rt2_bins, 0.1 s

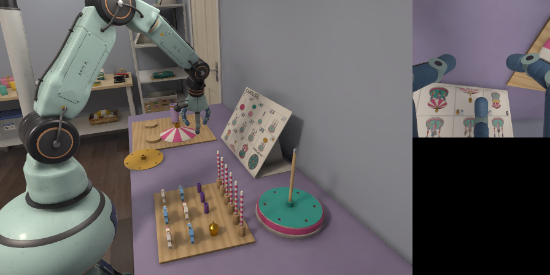R 486 188 200, 5 26 -97, 34 91 25, 65, tips 0 -40 146, 35 20 147, -35 20 147. Base. Camera 73 -746 616, 40 82 -42, 89 -46 -5

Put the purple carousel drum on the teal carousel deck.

0 133 151 128 122 127 138 140 128 128 128 128 128 128 128 128 128 128 128 128
